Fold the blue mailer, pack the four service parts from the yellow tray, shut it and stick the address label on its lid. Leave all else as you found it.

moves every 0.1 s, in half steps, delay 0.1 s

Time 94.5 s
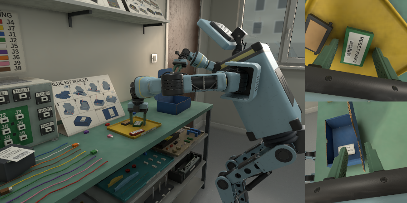C514 R542540656458564436416500555033e635537678 L478603532500600499599500483066e520533471

L500500500500500500460
L500500500500500500460
L500500500500500500460
L500500500500500500490
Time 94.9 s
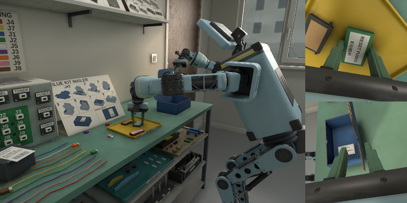C514 R542540656458564436416500555033e635537678 L478603532500600499599500483044e520533471

L500500500500500500490
L500500500500500500490
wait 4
L501482502
L503460505
L513428515500496500500
L526408530500488500500
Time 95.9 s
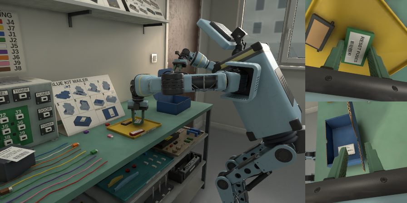C514 R542540656458564436416500555033e635537678 L478598533500600500599500483044e520531471

L546414551502466499500e494462519
L561432570502446499500
L569454581500436500500
L574472588502434499500
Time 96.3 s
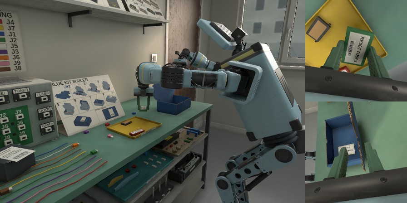C514 R543540656458564436416500555033e635537678 L488581543499600500600501507044e520524474

L576484591502436499500e489478564
L576488591500436497500
L574490595502434499500
L572494596502436499500
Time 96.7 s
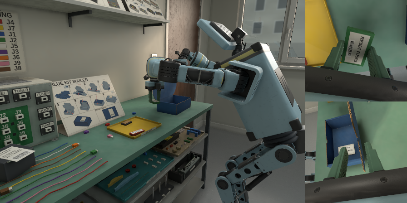C514 R542540656458564436416500555033e635537678 L504576563499600499584501554044e517520488

L570496595502448499500e502488589
L569498598502462499500e509482596
L567504599502480499500
L565514596
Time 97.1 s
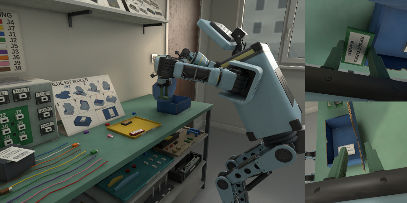C514 R542540656458564436416500555033e635537678 L519575585500600499557501582044e517517509

L559536588
L550562578e522528580
L534590555e517540559
L519602531
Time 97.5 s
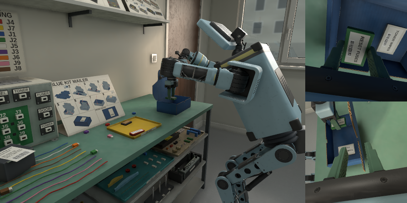C514 R542540656458564436416500555033e635537678 L532583604500600499555501584044e522521529

L508588511
L501562502
L499536498
L500518500500500500511
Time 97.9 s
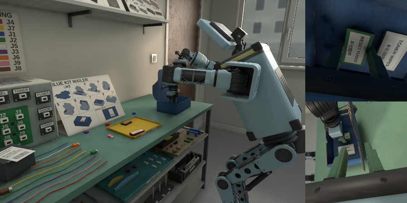C514 R542540656458564436416500555033e635537678 L534602609500600500554500584044e523532535

hold
hold
hold
hold
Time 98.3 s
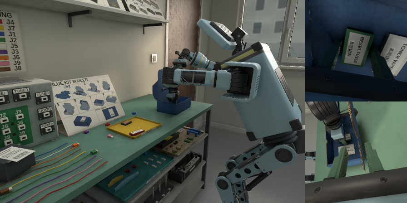C514 R542540656458564436416500555033e635537678 L534604609500600500554500584055e523532535

hold
L499468498
L498432497e498456490
L492404486
L483394468
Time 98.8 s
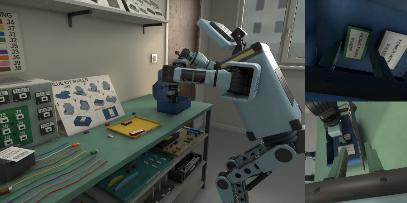C514 R542540656458564436416500555033e635537678 L534596608500600500555500584055e523528534

L464408442
L446432420e478466413
L436464406500502500500e478482403
L432486396498504501507e482492395
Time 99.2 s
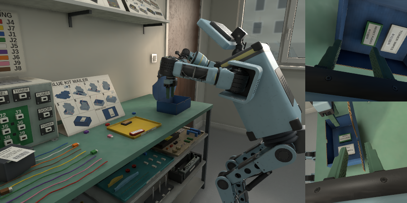C514 R542540656458564436416500555033e635537678 L527577596500600500554500584055e519518520

L431498392498506501500
L431500392498508501507
L435504390499510498500
L440506391499510498507e509512398
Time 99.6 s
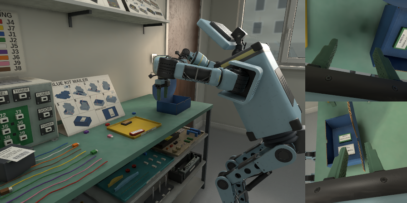C514 R542540656458564436416500555033e635537678 L512575573499600500558500581069e517518497

L443508388498508501500e517506402
L445508387498508501507
L448508385498510501500
L448508385498508501507
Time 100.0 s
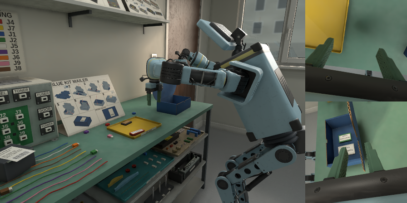C514 R543540656458564436417500555033e635537678 L499577545500600500565500576083e522523469

L450512384497508500500e534516423
L449510386500508500503e537512430
L449510386500508500500e535514439
L451512388498508501500e534516447
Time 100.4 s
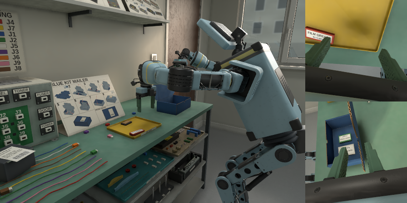C514 R542540656458564436416500555033e635536678 L489579522500600500569500572093e528525456

L460508408498508501500
L473506434
L486502466498502501500
L496500491
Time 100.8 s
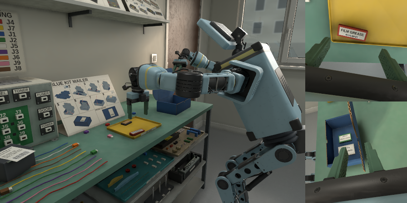C514 R542540656458564436416500555033e635537678 L481581502500600500573500568093e534528447

hold
hold
L499526506
L497550510
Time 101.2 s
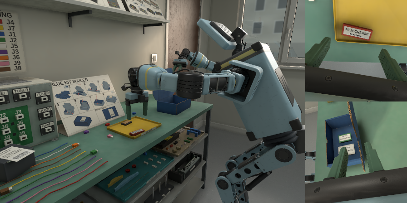C514 R542540656458564436416500555033e635537678 L480581501499600500573501568093e534528447

L497560510500498500500
L499554508
L499534506500498500500
hold
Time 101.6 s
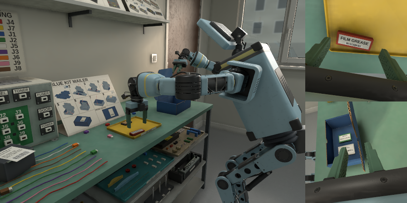C514 R542540656458564436416500555033e635537678 L480593503500600500572501569093e533531448

hold
hold
L500514500
L500530500
L500534500
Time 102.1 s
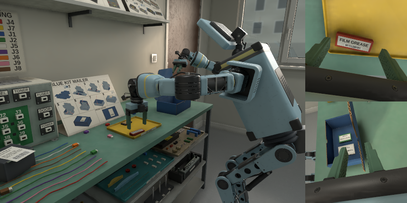C514 R543540656458564436416500555033e635536678 L480595503500600500572501569093e533531449

L500528500
L500524500
L500518500
L500510500
